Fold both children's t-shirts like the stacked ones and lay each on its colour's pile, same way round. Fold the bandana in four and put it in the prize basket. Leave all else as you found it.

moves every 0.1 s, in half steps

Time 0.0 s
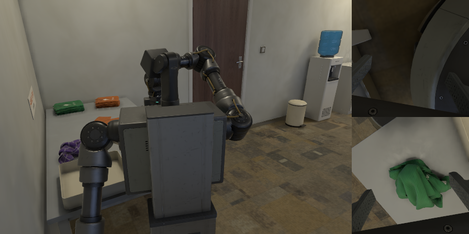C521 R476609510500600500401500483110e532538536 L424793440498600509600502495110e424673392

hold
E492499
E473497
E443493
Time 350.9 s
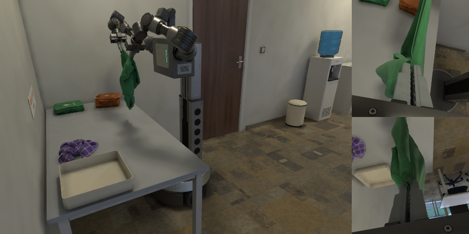C521 R407538673528581448588500548003e378490772 L430545628462568562587504549003e511517557

R498474495489500494500 L483564539522500510500
R498474495488500493500 L482566541524502511500
R499474493488500493500 L480564544522502510500
R499474493488500493500e498508517 L479566550519502506500
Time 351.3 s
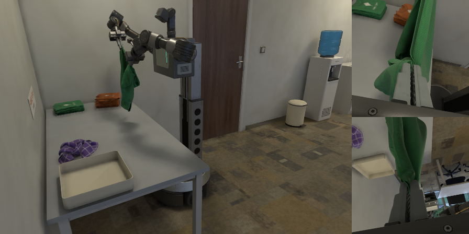C521 R407534672531576443588500548003e377492775 L427556635459557571587503549003e511529555

R498474495488500493500 L477564554518502505500
R498476495488500493500 L477564551518502505540
R499482497 L485544531513502505540
L497524510508500502540
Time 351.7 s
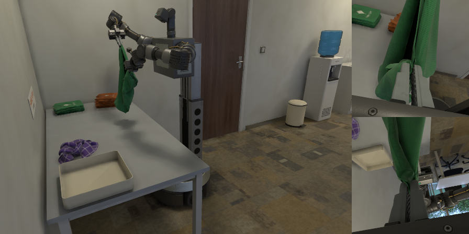C521 R407530671534571438588500548003e377494777 L423567644458547578588500547012e505539555

L505510496502500501539
L508508493502500501540
L516516479504500502527
L525524463505500503500
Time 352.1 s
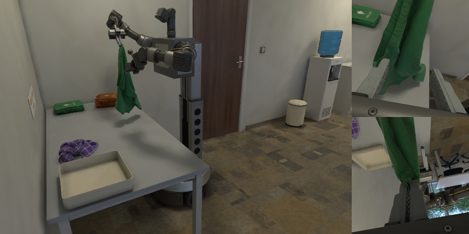C521 R407529671534571438588500548003e377494777 L424569642458545578588500547061e508541554

L532530454507500504500e570516497
L535532453507500504505e565512497
L530540457505500503500
L524546461504500502500
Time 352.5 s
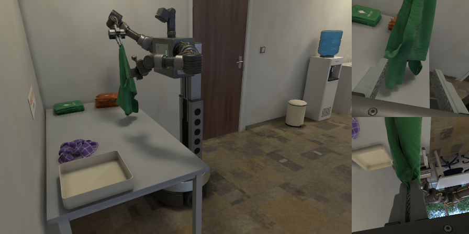C521 R407529670534571438588500548003e376494777 L431577632457541580588500548066e521545554

L520550463504500502500
L520550463
L520552463504500502500
L519548465
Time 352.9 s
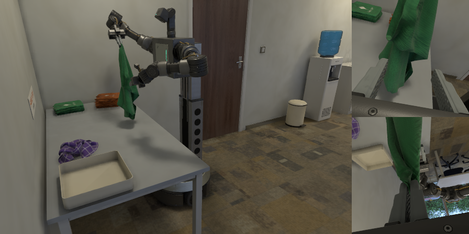C521 R407530671534571438588500548003e376494777 L435587625456538581588500547066e528548555

L512530477
L505512491
hold
hold
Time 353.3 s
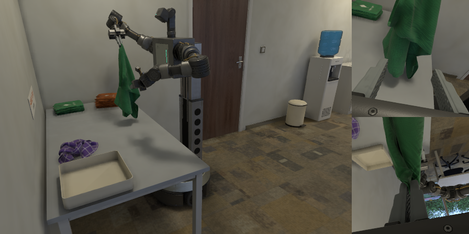C521 R407530671534571438588500548003e377494777 L436590623456538581588500548066e530549555

hold
hold
hold
R503498499
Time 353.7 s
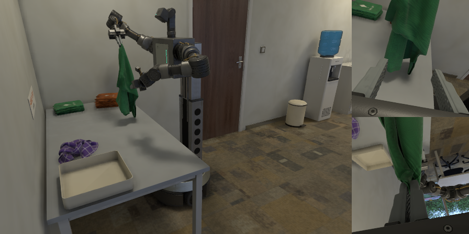C521 R407530670534571438588500548003e377494777 L436589623456538581588500548066e530549555

R503498499
hold
hold
hold
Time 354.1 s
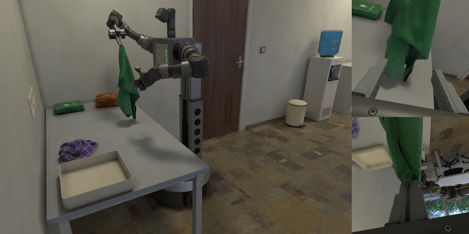C521 R407529670534571438588500548003e377493777 L436589623456538581588500548066e530549555

hold
hold
hold
hold
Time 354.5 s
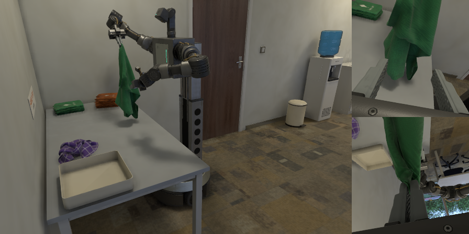C521 R407529670534571438588500548003e377493777 L436589623456538581588500548066e530549555

hold
hold
hold
hold
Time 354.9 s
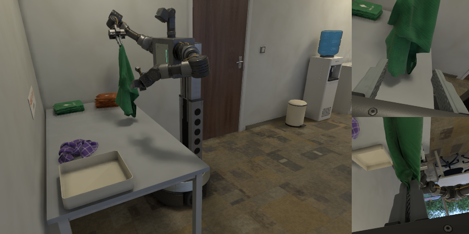C521 R407529670534571438588500548003e377493777 L436589623456538581588500548066e530549555

hold
hold
hold
hold
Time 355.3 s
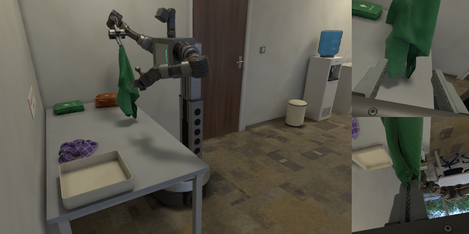C521 R407529670534571438588500548003e377494777 L436589623456538581588500548066e530549555

hold
hold
hold
hold
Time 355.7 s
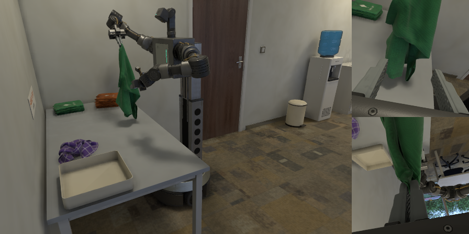C521 R407529670534571438588500548003e377493777 L436589623456538581588500548066e530549555

hold
hold
hold
hold
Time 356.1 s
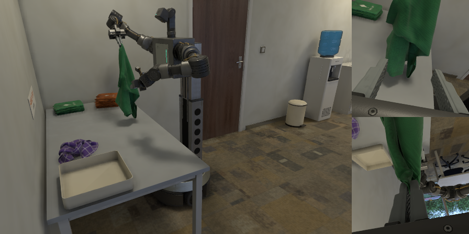C521 R407529670534571438588500548003e377493777 L436589623456538581588500548066e530549555

hold
hold
hold
hold
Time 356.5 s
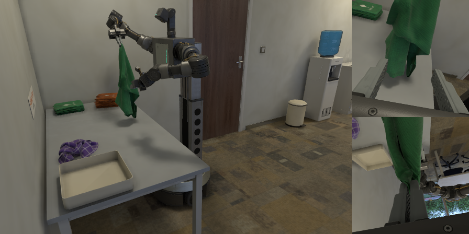C521 R407529670534571438588500548003e377493777 L436589623456538581588500548066e530549555

hold
hold
hold
hold
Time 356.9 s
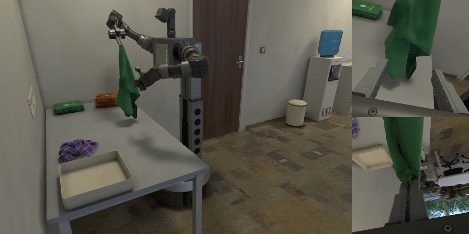C521 R407529670534571438588500548003e377493777 L436589623456538581588500548066e530549555

hold
hold
hold
hold
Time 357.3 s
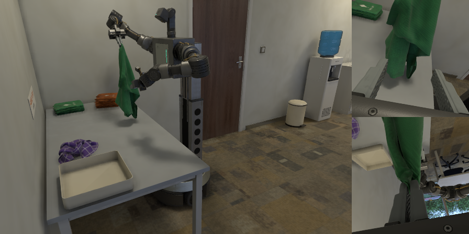C521 R407529670534571438588500548003e377493777 L436589623456538581588500548066e530549555

hold
hold
hold
hold
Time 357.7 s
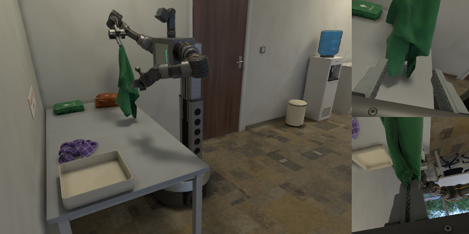C521 R407529670534571438588500548003e377493777 L436589623456538581588500548066e530549555

hold
hold
hold
hold
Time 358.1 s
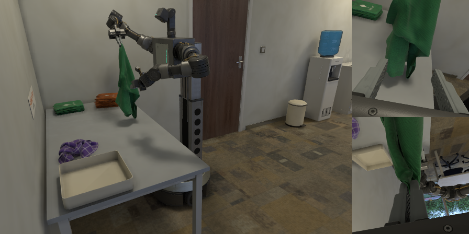C521 R407529670534571438588500548003e377493777 L436589623456538581588500548066e530549555

hold
hold
hold
hold
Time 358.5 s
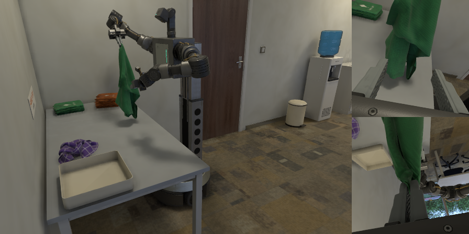C521 R407529670534571438588500548003e377493777 L436589623456538581588500548066e530549555

hold
hold
hold
hold
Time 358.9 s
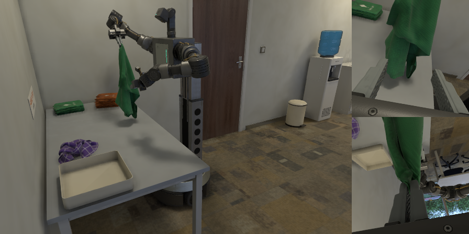C521 R407529670534571438588500548003e377493777 L436589623456538581588500548066e530549555

hold
hold
hold
hold
hold
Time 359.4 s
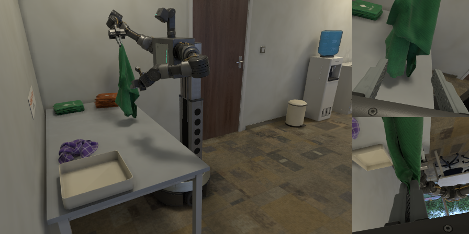C521 R407529670534571438588500548003e377493777 L436589623456538581588500548066e530549555

R500500500497492510500
R500500500497484519500
R498500499496478525500
R498500499496478525500
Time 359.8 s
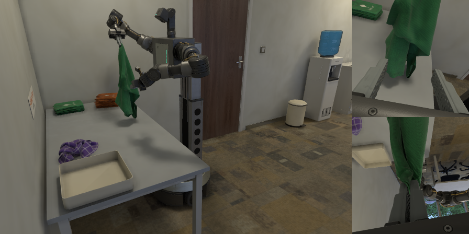C521 R407529670532573439583509555003e378492776 L436589623456538581588500548066e530549555

R498502499496478525500
R500502500496478525500
R500500500496476523500
R500500500496476523500
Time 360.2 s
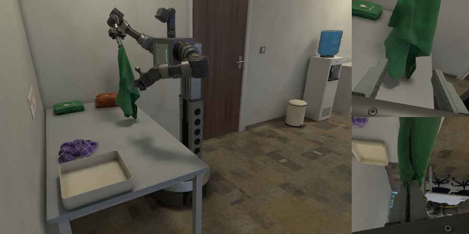C521 R407530670529576442571524566003e379488774 L436589623456538581588500548066e530549555

R498500499496476523500
R498500499496476523500
R498500499498476524500e516476491
R498500499499476522500
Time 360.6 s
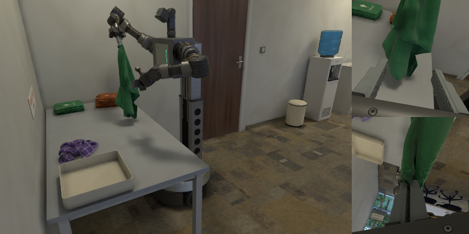C521 R406530670526580445554535576003e381485772 L436589623456538581588500548066e530549555

R500500500499476522500
R500500500497476521500
R498502499497476521500
R498502499497474521500
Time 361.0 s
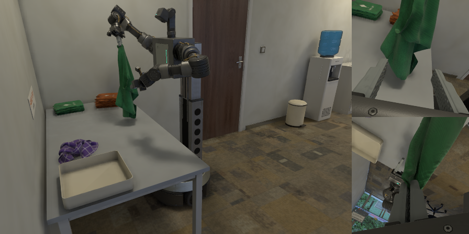C521 R406530670522583448535543583003e384481770 L436589623456538581588500548066e530549555

R498500499499474522500
R498498499500474521500
R498500499500474521500
R500502500500474521500
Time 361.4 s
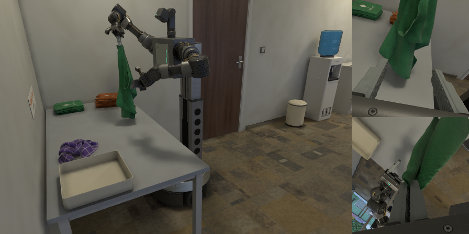C521 R406530669519586452513546588003e386478768 L436589623456538581588500548066e530549555

R499500502500474521500
R500500500500474521500e519478490
R498500499501474519500
R498500499501474519500
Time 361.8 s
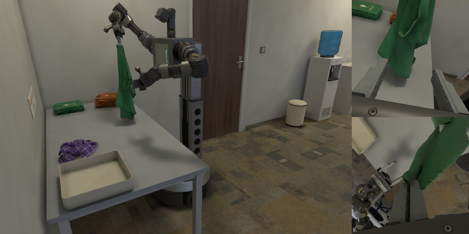C521 R406531669516588455491546588003e390474765 L436589623456538581588500548066e530549555

R498500499501474519500
R498500499501474519500
R500500500500482512500
hold
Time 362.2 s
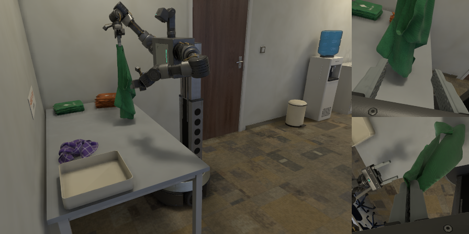C521 R405531669512590458472543586003e392472763 L436589623456538581588500548066e530549555

hold
hold
hold
hold
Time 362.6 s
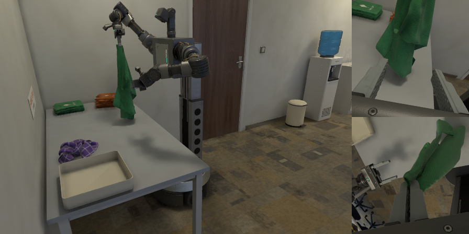C521 R405531669513590458471543585003e392472763 L436589623456538581588500548066e530549555

hold
R499500502
hold
hold
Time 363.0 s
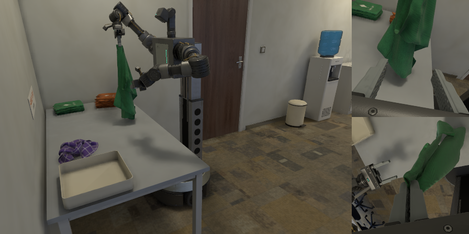C521 R405531669513590458471543585003e392472763 L436589623456538581588500548066e530549555

hold
hold
hold
hold
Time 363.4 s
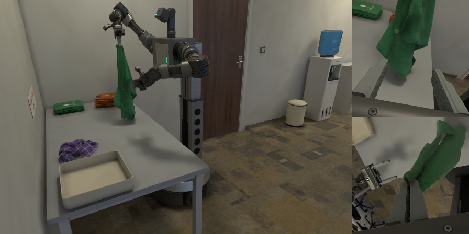C521 R405531669513590458471543585003e392472763 L436589623456538581588500548066e530549555

hold
hold
hold
hold
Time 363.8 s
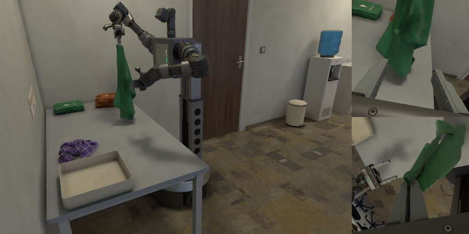C521 R405531669513590458471543585003e392472763 L436589623456538581588500548066e530549555

hold
hold
hold
hold
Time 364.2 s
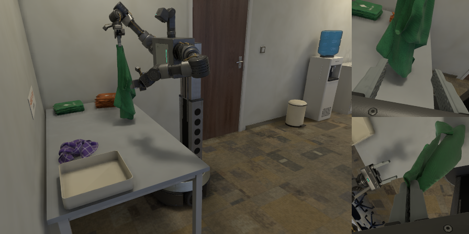C521 R405531669513590458471543585003e392472763 L436589623456538581588500548066e530549555

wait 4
L480502516500504500474
L458506532500508500500
L440508543500512500500
L439508542500510500500
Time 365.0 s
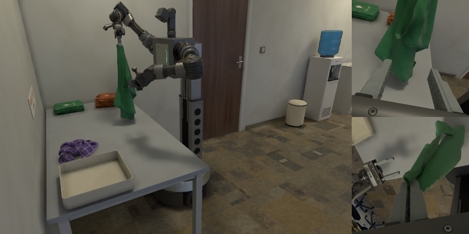C521 R405531669512590459471543585003e392472763 L429590628460538583590500543048e520551554

L439506544500510500500e411506504
R502498501 L443506542500510500500e414504508
L443506542500510500500
L447508542500510500496
